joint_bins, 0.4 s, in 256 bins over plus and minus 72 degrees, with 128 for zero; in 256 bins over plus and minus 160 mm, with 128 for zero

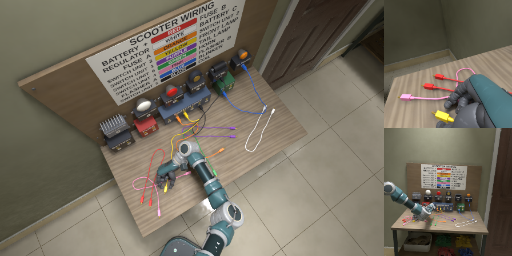R joints -14 46 24 71 103 -95 -46, 307 -411 23, -33 64 -70, 88 47 2, 12, tips 15 27 124, 15 66 126, 6 43 74, -10 40 66, -22 39 59. Torso joints 739. Base. Camera 144 -379 1127, 17 -29 -94, -87 -49 0

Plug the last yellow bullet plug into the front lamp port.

129 127 127 126 127 129 126 4 128 132 128 129 122 128 128 128 128 128 128 128 128 128 128 128 128 128 128
